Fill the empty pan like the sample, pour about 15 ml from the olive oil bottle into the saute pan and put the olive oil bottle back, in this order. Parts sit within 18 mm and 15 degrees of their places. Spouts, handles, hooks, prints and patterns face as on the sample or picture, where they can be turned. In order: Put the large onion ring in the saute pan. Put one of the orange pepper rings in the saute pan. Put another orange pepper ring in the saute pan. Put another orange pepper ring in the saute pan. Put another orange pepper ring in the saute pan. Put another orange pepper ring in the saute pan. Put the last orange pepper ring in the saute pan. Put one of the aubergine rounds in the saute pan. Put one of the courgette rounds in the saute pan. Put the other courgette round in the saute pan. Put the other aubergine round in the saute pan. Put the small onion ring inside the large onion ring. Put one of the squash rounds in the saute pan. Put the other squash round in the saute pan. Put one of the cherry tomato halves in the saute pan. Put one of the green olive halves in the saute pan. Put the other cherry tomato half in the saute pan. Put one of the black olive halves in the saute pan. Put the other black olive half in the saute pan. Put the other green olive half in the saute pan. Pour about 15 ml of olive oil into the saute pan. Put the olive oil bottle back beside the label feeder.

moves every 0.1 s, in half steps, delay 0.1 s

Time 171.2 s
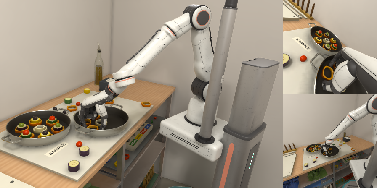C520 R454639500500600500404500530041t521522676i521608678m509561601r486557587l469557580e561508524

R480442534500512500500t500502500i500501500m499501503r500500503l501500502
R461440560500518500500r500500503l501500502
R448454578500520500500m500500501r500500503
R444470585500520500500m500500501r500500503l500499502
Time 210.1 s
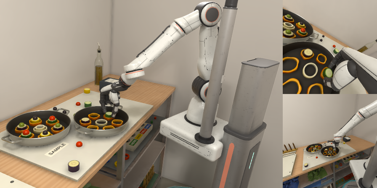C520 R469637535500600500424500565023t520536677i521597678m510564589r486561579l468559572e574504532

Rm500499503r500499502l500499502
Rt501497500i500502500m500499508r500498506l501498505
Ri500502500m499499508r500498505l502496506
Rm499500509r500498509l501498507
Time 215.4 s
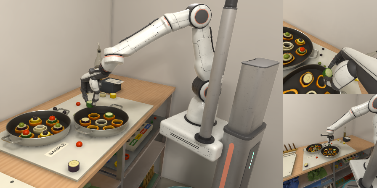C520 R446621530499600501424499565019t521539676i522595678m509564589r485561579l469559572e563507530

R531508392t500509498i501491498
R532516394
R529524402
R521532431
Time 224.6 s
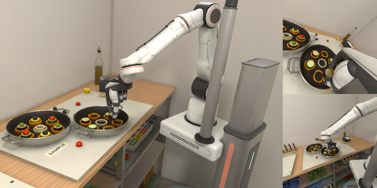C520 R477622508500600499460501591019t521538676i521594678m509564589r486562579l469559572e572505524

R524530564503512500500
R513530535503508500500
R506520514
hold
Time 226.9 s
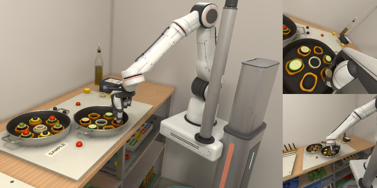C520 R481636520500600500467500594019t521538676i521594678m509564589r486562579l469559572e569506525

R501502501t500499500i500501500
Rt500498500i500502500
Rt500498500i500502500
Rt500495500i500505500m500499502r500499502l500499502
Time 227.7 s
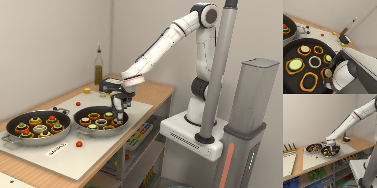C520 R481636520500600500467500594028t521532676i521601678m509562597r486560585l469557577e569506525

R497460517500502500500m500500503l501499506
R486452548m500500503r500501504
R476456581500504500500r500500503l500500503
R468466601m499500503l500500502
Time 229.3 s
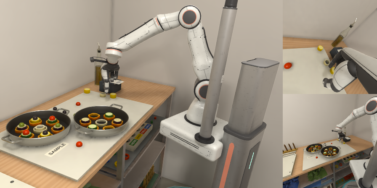C520 R455625595501600499475501597029t521532677i521602678m509562605r486557594l469555585e558509542

R471528595504504501500
R480534562
R490532530503502503500
R497518511
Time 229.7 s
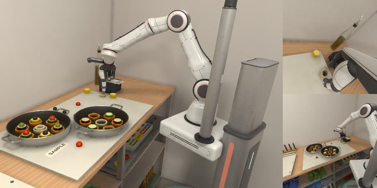C520 R449631612501600499477501597029t521532677i521602678m509562605r486557594l469555585e547515550

hold
hold
hold
hold
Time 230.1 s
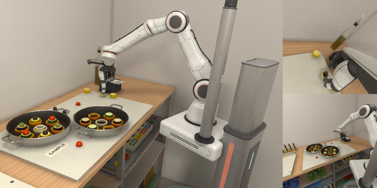C520 R449633613500600500477500597029t521532677i521602678m509562605r486557594l469555585e546516551

hold
R503498497
hold
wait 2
R504512501
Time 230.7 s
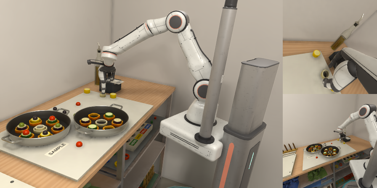C520 R449633612500600500477500597029t521532677i521602678m509562605r486557594l469555585e546516551

R504528501
R504530501
R504520501t500503500i500496500
R503510500t500508500i500491500
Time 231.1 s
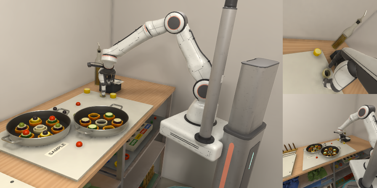C520 R449637613500600500477500597029t521532677i521602678m509562605r486557594l469555585e544517551

R503506500t500501500i500498500
Rt500505499i500494498m500500499r500500498l501501498
Rt500502500i500495500m500500501r499500500l501500500
Ri499496500
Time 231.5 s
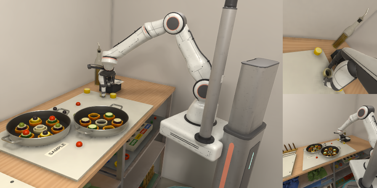C520 R449639613500600500477500597022t521536677i522597678m509562605r486557594l469555585e543518552

Rt501500500i500501500m500500501r500500501
Rt501504499i501497498m500500498r500500498l500501498
Rt501508498i501493498m500499495r500500496l501500496
Rm500499495r500500496l501501496
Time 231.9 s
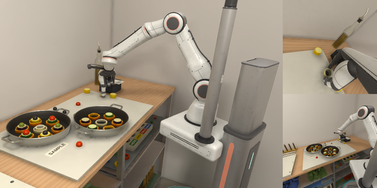C520 R449639613500600500477500597020t522537676i522595678m509562605r486557593l470555584e543518552

Rt500508498i500492498m500500495r500500496l501501496
R504494499t500508498m500500495r500500496l501501496
R504476496r500501496
R504456487t500508499i501493499m500500496r500501496l500501497
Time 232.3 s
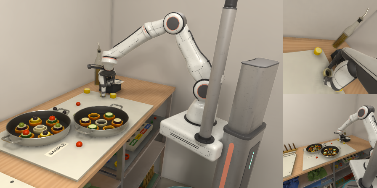C520 R449639613500600500477500597017t521539676i522593677m509561599r486557588l470557579e543518552

R507438462500502500500m500500496r500501496l500501497
R511434432500504500500
R512444408500504500500t500508498i501491498m500500496r500501496l500501497
R515464397
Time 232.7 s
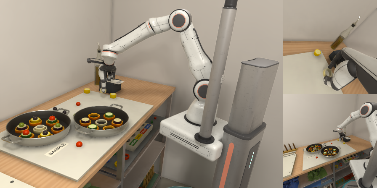C520 R450628605499600500479500598016t521539676i522593678m509561594r486558583l470558575e550513547

R515480391499502499500t501509498m500501497r499502498l500501498
R517488390499504499500
R517492387i501491498m500502498r499502499l500501499
R515496388497502497500
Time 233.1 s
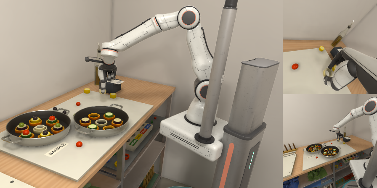C520 R453622585499600501481499598016t521539676i522593678m509562590r486559580l469559573e556510538

R515498388496502499500
R515500388497504500500
R517500390
R517502390497502497500
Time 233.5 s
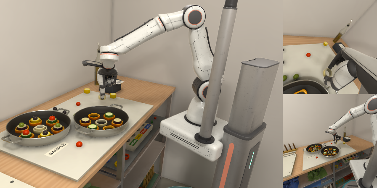C520 R456622558499600501484499599017t521539676i521593678m509563589r485561580l469560572e559508532

R515504388496502499500
R515508388496504499500
R514514390
R514524401499502499500
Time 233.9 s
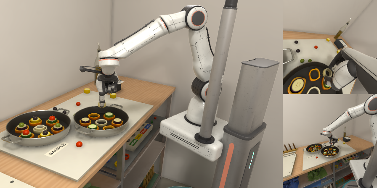C520 R459622537499600501485499599017t521539676i521593678m509563589r485561580l469560572e558509526

R510530431
R506530463496502499500
R503520486
hold
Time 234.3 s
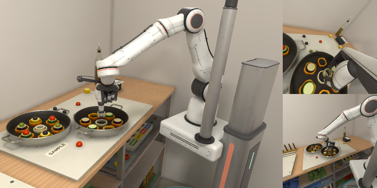C520 R461628518500600501488499599017t521539676i521593678m509563589r485561580l469560572e554512520

hold
hold
hold
hold
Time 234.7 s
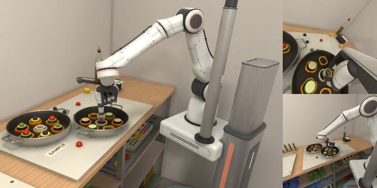C520 R462629517500600500488500599017t521539676i521593678m509563589r485561580l469560572e553512519

hold
R501500504
hold
R501498501
Rt500509498m500501500r500501499
hold
R501506501
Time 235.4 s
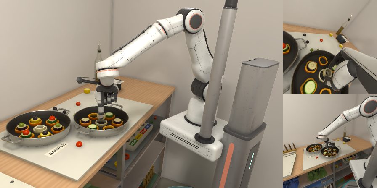C520 R461629518500600500488500599017t521539676i521593678m509564589r485561580l469560572e553512520

R503518503
R503524503
R501522501
R503518500
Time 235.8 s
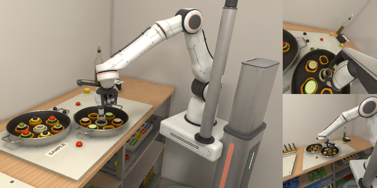C520 R462633518500600500488500599018t521540676i521593678m509564589r486561579l469560572e552513519

R503514500
R501510501t500504499i501495499
R501506501t501500500i500499500
Rt500499500i500501500
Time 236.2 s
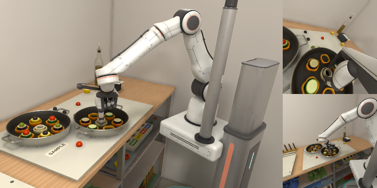C520 R462636518500600500488500599018t521539676i521593678m509564589r486561579l469560572e550514518

Rt500499500i500502500
R501500501t500498500i500502500
Rt500497500i500503500
Rt500495500i500505500m500498506r500498505l501498504
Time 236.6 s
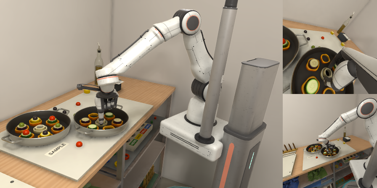C520 R462637518500600500488500599022t521537676i521596678m509564589r486561579l469560572e550514518

Rm500497510l500498504
Ri500503500m500497511r500497510l501497508
R501488501m500500509r500499506l500499505
R500468506m500500503r500500505l500500504
